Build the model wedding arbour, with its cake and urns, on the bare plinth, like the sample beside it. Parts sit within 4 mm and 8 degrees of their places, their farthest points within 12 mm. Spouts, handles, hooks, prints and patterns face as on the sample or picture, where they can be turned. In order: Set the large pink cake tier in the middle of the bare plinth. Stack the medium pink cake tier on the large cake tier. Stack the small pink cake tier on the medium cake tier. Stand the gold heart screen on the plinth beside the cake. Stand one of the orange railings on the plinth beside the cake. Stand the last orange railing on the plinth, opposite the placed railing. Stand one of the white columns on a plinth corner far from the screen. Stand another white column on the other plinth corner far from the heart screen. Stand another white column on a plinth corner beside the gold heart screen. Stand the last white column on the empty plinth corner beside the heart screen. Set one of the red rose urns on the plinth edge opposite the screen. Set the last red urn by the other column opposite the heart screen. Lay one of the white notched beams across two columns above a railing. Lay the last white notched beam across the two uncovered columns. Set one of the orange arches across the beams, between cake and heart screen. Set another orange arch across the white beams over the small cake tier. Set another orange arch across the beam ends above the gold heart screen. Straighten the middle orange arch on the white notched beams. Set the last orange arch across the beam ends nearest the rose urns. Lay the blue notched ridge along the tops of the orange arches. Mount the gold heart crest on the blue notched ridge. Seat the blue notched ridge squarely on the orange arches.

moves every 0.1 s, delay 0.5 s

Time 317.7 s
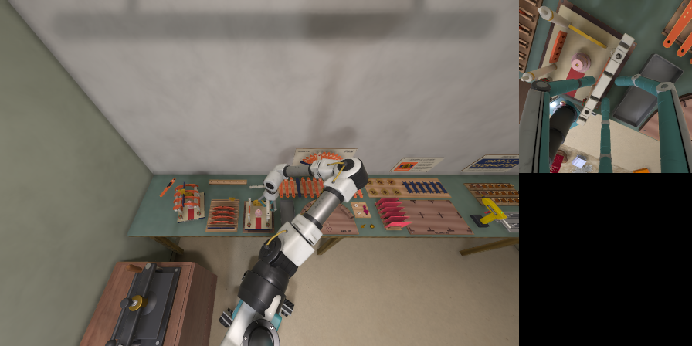C553 R515757372497600502600503497038t500475700i522513700m478513700e581629340 E441553

R500480498t500504500i497498500m503498500
R499480494t500506500i495497500m505497500
R498487489500499499500t500506500i495497500
R497494485t500506500i495497500m505497500
R497497484499499499500t500506500i495497500m505497500
R497498483t500506500i495497500m505497500
R497498483499500499500t500506500i495497500m505497500
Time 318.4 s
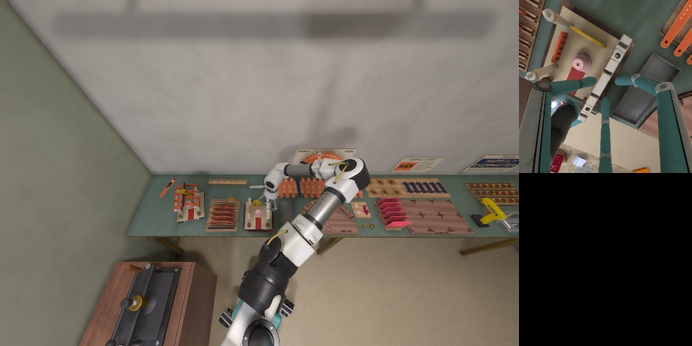C553 R515753372497600502600503497034t500477700i521512700m480512700e582628339 E441553

R497498483t500506500i495497500m505497500e501502500
R497499483499499499500t500506500i495497500m505497500
R497500483t500506500i495497500m505497500
R497501484499499499500t500505500i495497500m505497500
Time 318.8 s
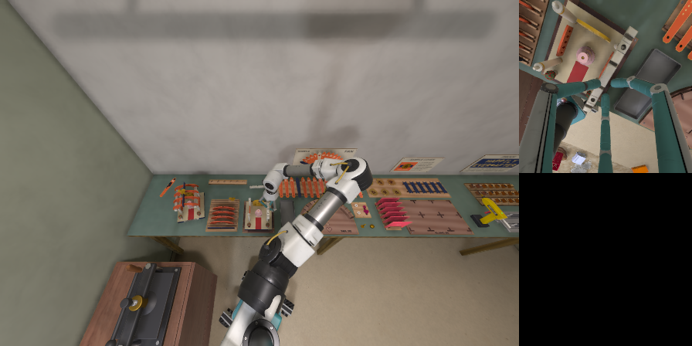C553 R515751367498600501600502499018t500485700i514508700m486508700e583626337 E441553

R498503489i495497500m505497500
R498504494t500506498i494496498m506497498
R499505497t500507498i492495497m507496497
R500506498i493496497
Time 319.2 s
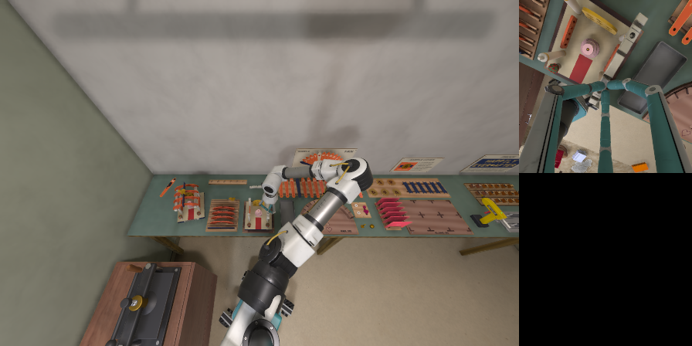C553 R514751362499600501600501499003t500493700i508504700m492504700e583626337 E441553

R500506499t500506498i493496497
R499507499t500508497i492495496m508495496
R499507500t500512495i486491493m515491493
R499508500t500517493i479487490m521487490
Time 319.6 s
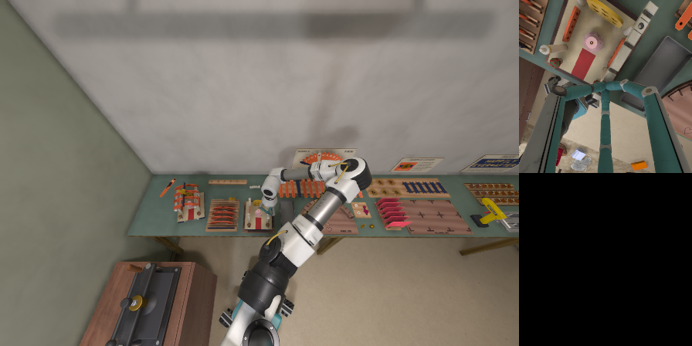C553 R513752359500600500600500500000t500495700i505503701m495503700e582626338 E441553

hold
hold
hold
R500506501
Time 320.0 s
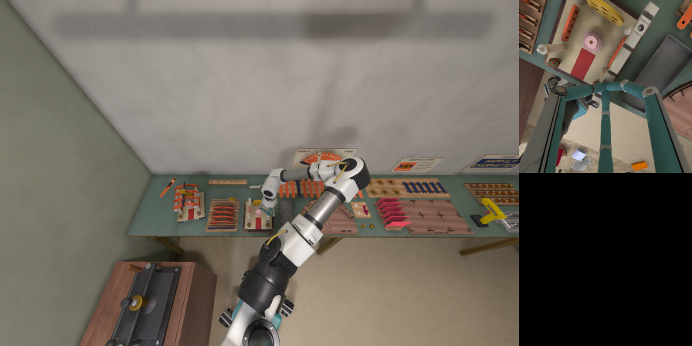C553 R513754359500600500600500499000t500496700i505504700m495504700e582627339 E441553

R500505502
R499504503
R499503504
R499502504
